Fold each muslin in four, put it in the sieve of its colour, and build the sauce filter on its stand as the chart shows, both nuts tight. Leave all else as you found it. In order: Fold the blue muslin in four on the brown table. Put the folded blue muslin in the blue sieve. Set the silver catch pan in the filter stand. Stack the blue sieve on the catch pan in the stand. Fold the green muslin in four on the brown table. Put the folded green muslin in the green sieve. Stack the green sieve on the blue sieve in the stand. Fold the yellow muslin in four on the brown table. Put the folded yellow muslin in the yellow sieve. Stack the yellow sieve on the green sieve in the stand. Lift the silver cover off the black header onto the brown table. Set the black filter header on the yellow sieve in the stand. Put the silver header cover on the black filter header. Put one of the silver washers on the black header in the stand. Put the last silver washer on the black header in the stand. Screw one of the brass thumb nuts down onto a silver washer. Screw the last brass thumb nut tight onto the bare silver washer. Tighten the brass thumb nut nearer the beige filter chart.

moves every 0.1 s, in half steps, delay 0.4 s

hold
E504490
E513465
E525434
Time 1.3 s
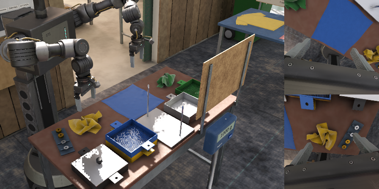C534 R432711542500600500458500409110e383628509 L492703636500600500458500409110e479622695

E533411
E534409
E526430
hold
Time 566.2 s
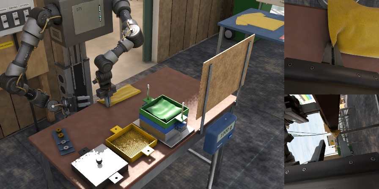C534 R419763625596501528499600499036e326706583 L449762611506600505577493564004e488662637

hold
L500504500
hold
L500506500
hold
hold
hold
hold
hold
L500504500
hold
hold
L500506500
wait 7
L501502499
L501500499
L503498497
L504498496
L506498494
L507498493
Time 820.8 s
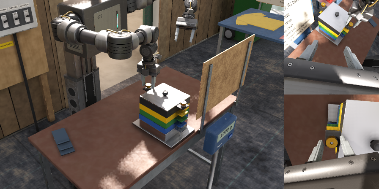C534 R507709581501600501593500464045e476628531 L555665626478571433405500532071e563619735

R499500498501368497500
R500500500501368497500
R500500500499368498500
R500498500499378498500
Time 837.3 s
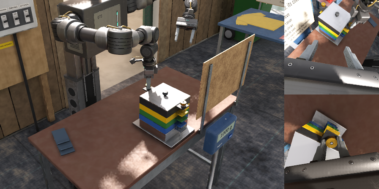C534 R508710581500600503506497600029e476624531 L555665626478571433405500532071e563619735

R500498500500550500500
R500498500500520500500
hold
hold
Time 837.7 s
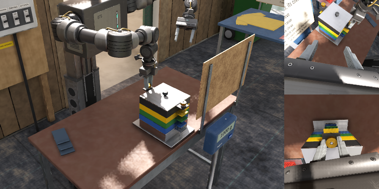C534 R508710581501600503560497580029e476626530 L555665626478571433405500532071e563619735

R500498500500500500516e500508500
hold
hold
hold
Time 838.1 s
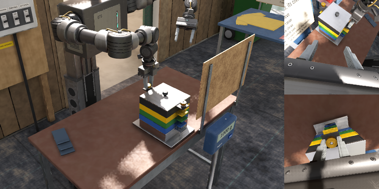C534 R508710581501600503571498570029e475627530 L555665626478571433405500532071e563619735

hold
hold
R500500500500500500495
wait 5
R497500499500500500495
hold
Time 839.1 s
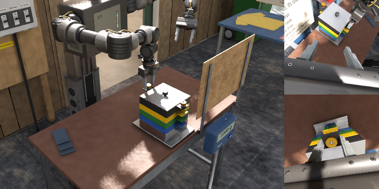C534 R508710581501600503571498570045e476628530 L555665626478571433405500532071e563619735

R500500500500500500495
hold
R500500500500500500495
hold
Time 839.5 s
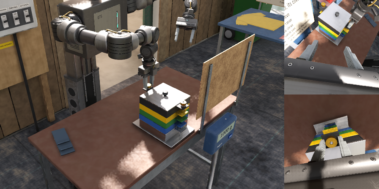C534 R508710581501600503571498570035e476628530 L555665626478571433405500532071e563619735

R500500500500500500495
hold
hold
hold
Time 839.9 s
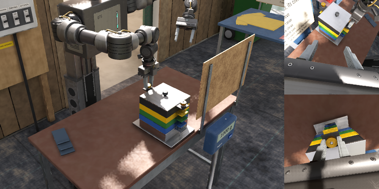C534 R508710581501600503571498570029e476628530 L555665626478571433405500532071e563619735

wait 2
R500500500500504500500
R500500500500514500500
R500500500500526500500
R500500500500532500500
R500500500500534500500
R500500500501534502500
R500500500501534502500
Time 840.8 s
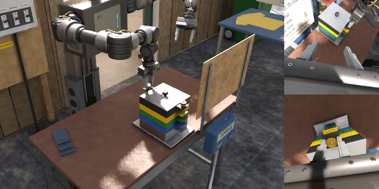C534 R508710581501600503575498566029e476628530 L555665626478571433405500532071e563619735

R500500500501534502500
R500500500500534500500
R500500500500534500500
R500500500501534502500
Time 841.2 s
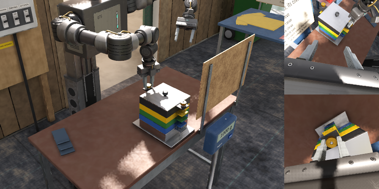C534 R508710581501600503588498547029e475629530 L555665626478571433405500532071e563619735

R500500500501534502500
R500500500501534502500
R500500500500534500500
R500500500501534502500
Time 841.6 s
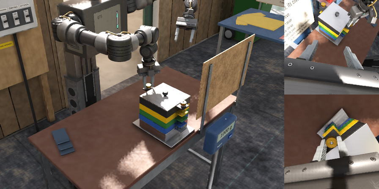C534 R508710581501600503597498525029e475630530 L555665626478571433405500532071e563619735

R500500500501534502500
R500500500501534502500
R500500500498534501500
R500500500499530503500
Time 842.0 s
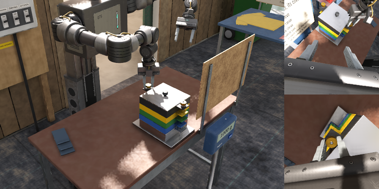C534 R508710581501600503600499502029e475631530 L555665626478571433405500532071e563619735

R500500500501518502500
hold
R500500500500502500500
hold
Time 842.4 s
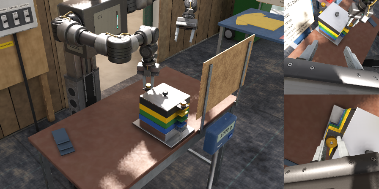C534 R507710581501600503598499479029e475632529 L555665626478571433405500532071e563619735

hold
hold
R500500500500518500500
R500500500501548502500
R500500500501570502500
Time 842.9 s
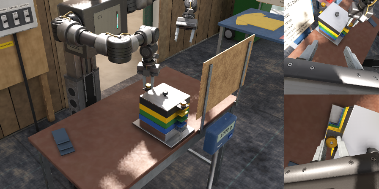C534 R507710581501600503596500473029e475632530 L555665626478571433405500532071e563619735

R498500501502578503500
R498500501501580504500
R498500501501580504500
R498500501502580503500
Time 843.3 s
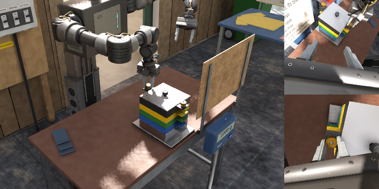C534 R507710581501600503589500455029e475632529 L555665626478571433405500532071e563619735

R498500501502580503500
R498500501502580503500
R498500501502560503500
R498500501503530501500
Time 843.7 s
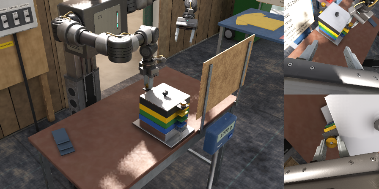C534 R507710581501600502553501415029e476632530 L555665626478571433405500532071e563619735

hold
hold
R500500500500500500516
hold
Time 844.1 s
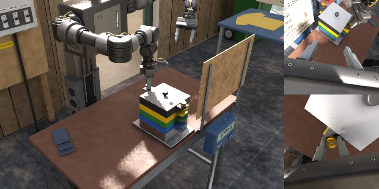C534 R507710581501600502510502400029e476632530 L555665626478571433405500532071e563619735

hold
hold
hold
hold
R497500499500488500500
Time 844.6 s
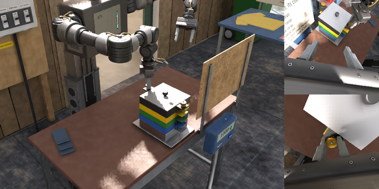C534 R507710581501600502508502400035e476632530 L555665626478571433405500532071e563619735

R500500500499446498500
R500498500499400496500
R501498502499374496500
R500500500498368497500
R500500500498368497500
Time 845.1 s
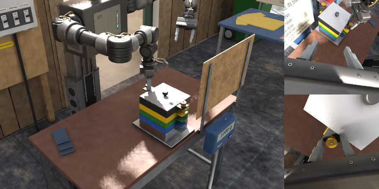C534 R507710581501600502511502401045e475632530 L555665626478571433405500532071e563619735

R500500500499368496500
R500500500499368496500
R500500500498368497500
R500498500498368497500
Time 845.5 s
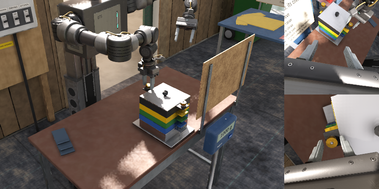C534 R507710581502600503576500435045e475630530 L555665626478571433405500532071e563619735

R500498500499366496500
R500500500499368496500
R500500500499368496500
R500500500499368496500
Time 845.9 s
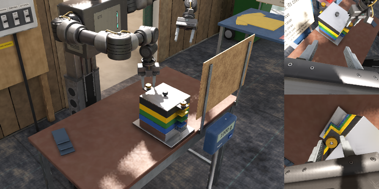C534 R508710581502600503598498518045e475628530 L555665626478571433405500532071e563619735

R499500498499378496500
R497500499499422498500
R497498499499468498500
hold
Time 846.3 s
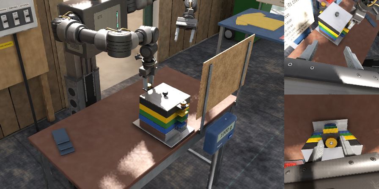C534 R508710581501600504547496588045e475626530 L555665626478571433405500532071e563619735

R500500500
hold
hold
R500500500500500500495
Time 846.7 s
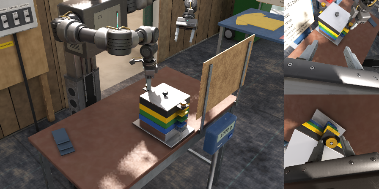C534 R507710581500600503491497600045e475624530 L555665626478571433405500532071e563619735

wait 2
R500500500500500500495
hold
R500500500500500500495
hold
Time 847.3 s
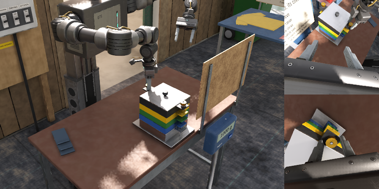C534 R507710581501600503491497600040e475624530 L555665626478571433405500532071e563619735

R500500500500500500495
hold
hold
hold
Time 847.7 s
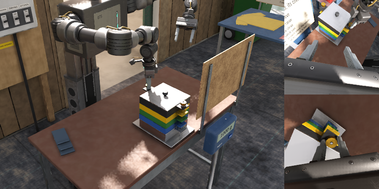C534 R508710581501600503491497600030e475624530 L555665626478571433405500532071e563619735

R498500501500500500495
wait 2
R498500501501508502500
R498500501501536502500
R500500500501566502500
R500500500502584503500
R498500501502588503500
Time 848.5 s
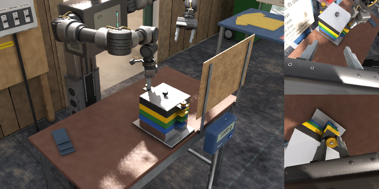C534 R508710581501600503491497600029e475624530 L555665626478571433405500532071e563619735

R500500500502590503500
R500500500501588502500
R500500500500500500500
hold
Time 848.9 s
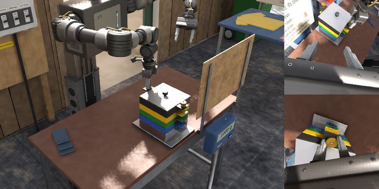C534 R508710581501600503528497596029e475626530 L555665626478571433405500532071e563619735

hold
hold
hold
R500500500500500500516
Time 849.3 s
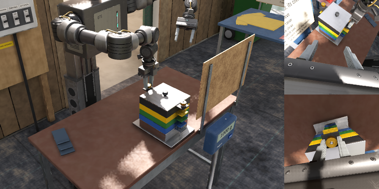C534 R508710581501600503565497576030e475628530 L555665626478571433405500532071e563619735

hold
hold
hold
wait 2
R499500498500490500500
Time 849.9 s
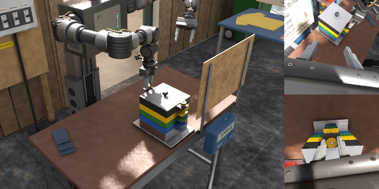C534 R508710581500600503556498583029e476628530 L555665626478571433405500532071e563619735

R499500498499450498500
R500500500498406497500
R498498501499382496500
R498498501501378497500
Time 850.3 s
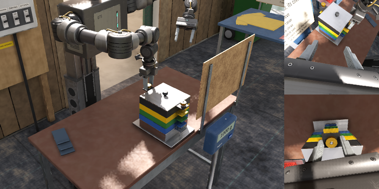C534 R508710581500600503555498583045e476628530 L555665626478571433405500532071e563619735

R498500501501388497500
R500500500499428498500
hold
hold
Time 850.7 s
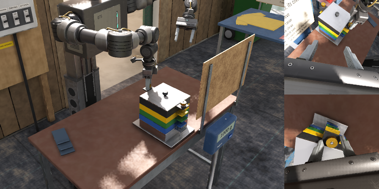C534 R508710581500600502506498600045e476626531 L555665626478571433405500532071e563619735

R500500500500500500500
hold
hold
R500500500500500500495
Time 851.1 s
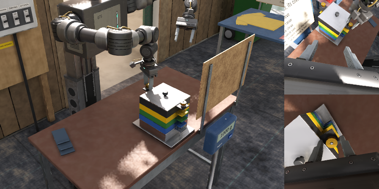C534 R507710581500600502456498590045e476625531 L555665626478571433405500532071e563619735

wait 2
R500500500500500500495
hold
R499500498500500500495
hold
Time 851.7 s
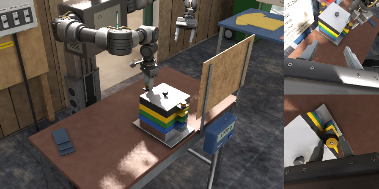C534 R508710581500600502455498590040e476625531 L555665626478571433405500532071e563619735

R498500501500500500495
hold
R500500500500500500495
hold
